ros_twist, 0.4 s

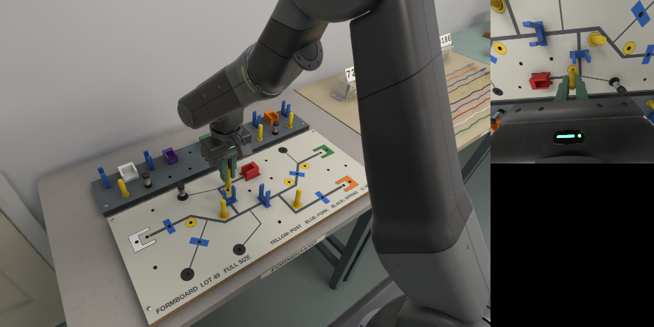R 552 47 58, 0 0 -100, 0 100 0, 12. Base. Camera 100 306 591, 60 -41 -69, -55 -83 2

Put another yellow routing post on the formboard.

twist: {linear: {x: 0.002, y: 0.002, z: -0.039}, angular: {x: 0.00, y: 0.00, z: 0.00}}
gripper: {position: 0.000}
cmd_vel: {linear: {x: 0.000, y: 0.000}, angular: {z: 0.000}}
